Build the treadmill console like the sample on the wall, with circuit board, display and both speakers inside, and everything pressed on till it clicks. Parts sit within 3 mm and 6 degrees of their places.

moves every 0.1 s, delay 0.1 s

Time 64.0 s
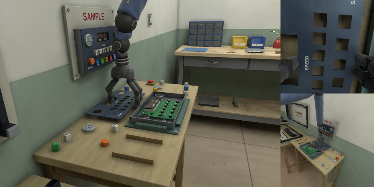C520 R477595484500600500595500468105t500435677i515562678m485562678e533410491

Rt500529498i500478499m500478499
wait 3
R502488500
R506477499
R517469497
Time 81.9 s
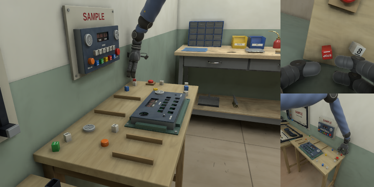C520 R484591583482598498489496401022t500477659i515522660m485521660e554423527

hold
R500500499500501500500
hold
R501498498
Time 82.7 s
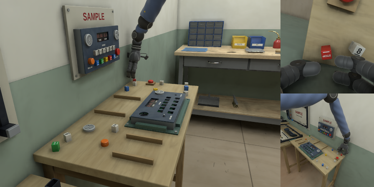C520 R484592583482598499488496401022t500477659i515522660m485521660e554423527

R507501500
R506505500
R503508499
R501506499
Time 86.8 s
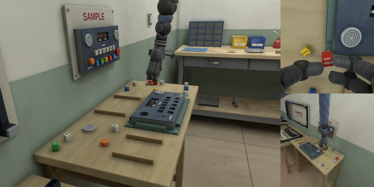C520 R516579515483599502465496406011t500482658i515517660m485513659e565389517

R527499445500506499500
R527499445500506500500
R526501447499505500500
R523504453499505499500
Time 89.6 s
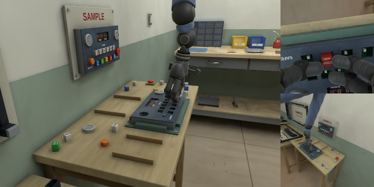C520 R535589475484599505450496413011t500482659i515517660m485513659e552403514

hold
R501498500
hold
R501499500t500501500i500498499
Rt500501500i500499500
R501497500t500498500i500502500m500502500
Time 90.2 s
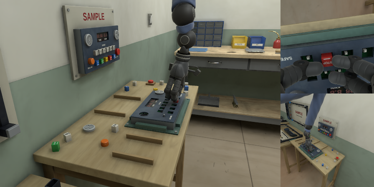C520 R535589475484599505450496413011t500482659i515517660m485513659e552403514

R501493500t500497500i500503500m500503500
R500491494493500498500t500495500i500505500m500506500
R497493483482499495500m500506501
R496498482481498495500i500502500m500505501
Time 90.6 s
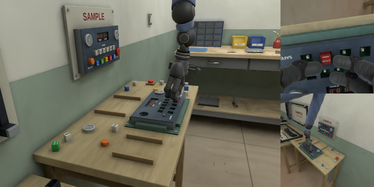C520 R534587473486599497450491414018t500478659i515520660m485517659e557399517

R498504491489499497500
R500509497
R500511499
R500510498
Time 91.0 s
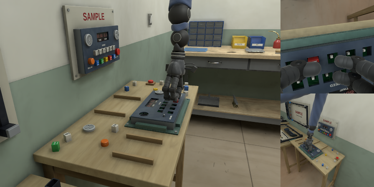C520 R534589469491598484451481415020t500479656i515522660m485521660e557402519

R500508498t500497504
Rt500496506
Rt500495507
R499507497
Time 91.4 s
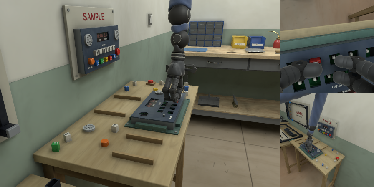C520 R534589470491598485450482415018t500480654i515522660m485521660e556402519

R499501497t500493508
R499492497
R503483509499499501500t500493507
R511477529500497501500t500495504
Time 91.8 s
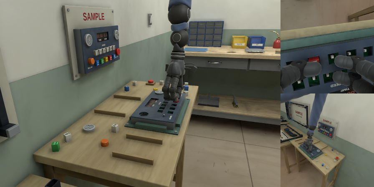C520 R533588469491598484450482415022t500477660i515522660m485521660e557401519

R518479545501496500500t500501498
R521488555502496499500t500504496
R521496559503495499500t500504496
R520500560503495499500
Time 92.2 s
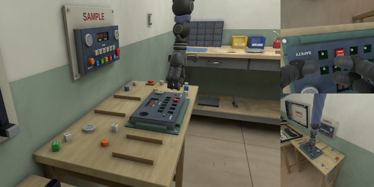C520 R541580490492599486456485412023t500476660i515522660m485521660e568387519

R520501559503495499500t500501499
R520500560503495499500
R522499559503495499500
R522499559504495499500
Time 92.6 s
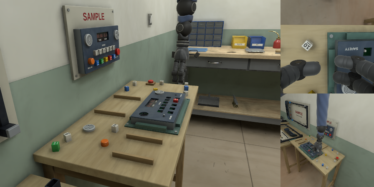C520 R549581514495599489462488408022t500477659i515522660m485521660e570386520

R521499558504495499500
R520501558503495498500
R519508556503495498500
R517518549503496499500
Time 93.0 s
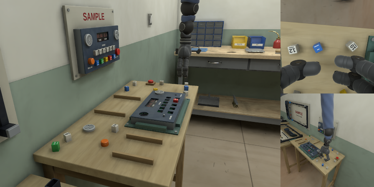C520 R560581545498600494470494405022t500477659i515522660m485521660e571389523

R513524534
R506524517502499500500
R502517504
R501507499
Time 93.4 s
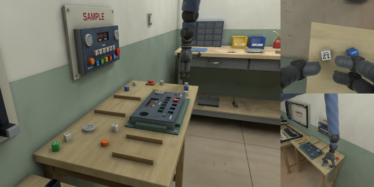C520 R564592558499600496474495404022t500477659i515522660m485521660e566400527

R501500498501500500500
hold
hold
hold
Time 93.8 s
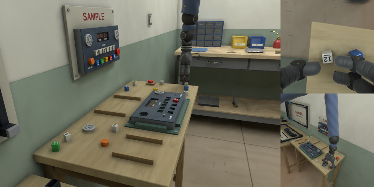C520 R564592557499600497474496404022t500477659i515522660m485521660e566400527

hold
hold
R500498498
hold
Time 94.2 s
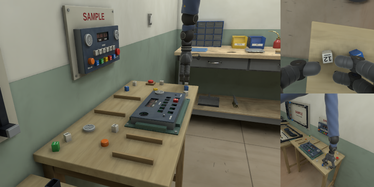C520 R564593557499600497474496404022t500477659i515522660m485521660e566400527

hold
R500499499
R500500499
R502502499
R503505499
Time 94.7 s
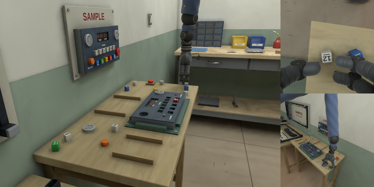C520 R564593557499600497474496404022t500477659i515522660m485521660e566401527

R502506499
R500505499
R500503499
hold
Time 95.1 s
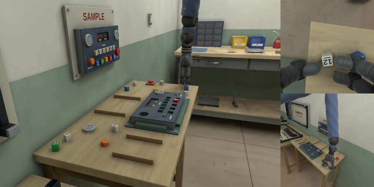C520 R564596557499600496474496404022t500477659i515522660m485521660e565404528

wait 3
R501498499
hold
R501498499
hold
hold
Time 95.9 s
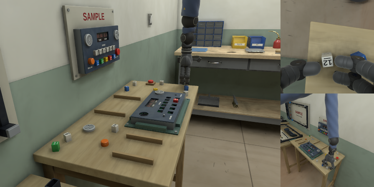C520 R565596557499600497474496404022t500477659i515522660m485521660e565403528

Rt500504500i500496500m500496501
Rt500505500i500495500
Ri500495500m500495500
Rt500504500i500495500m500495500
Rt500503500
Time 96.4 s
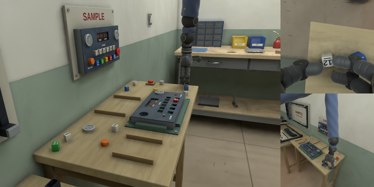C520 R565596557499600497474496404012t500482659i515517660m485516660e565403528

Rt500500499i500499499m500499499
Rt500501498i500497498m500500499
Rm500500499
Rt500503498i500496498m500498499
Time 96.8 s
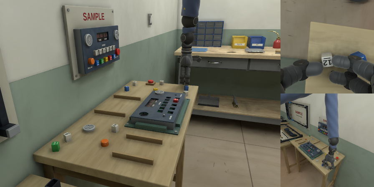C520 R565596557499600497474496404012t500482658i515517660m485514659e565403528

hold
hold
R500489498t500503499
R499479495
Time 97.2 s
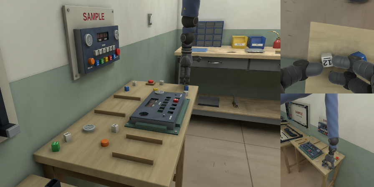C520 R564594557499600497474496404011t500482658i515517660m485513659e565402528

R494470484500501500500
R487467471500503500500
R480476459500504499500
R475488451499505499500
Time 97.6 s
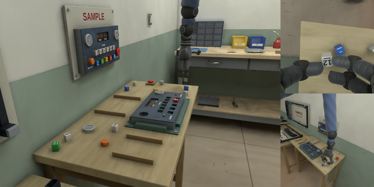C520 R559582545499600497470497405011t500482659i515517660m485513659e569389521

R472495447499505499500
R472498446499505500500
R473498446499505500500
R474498446499505500500
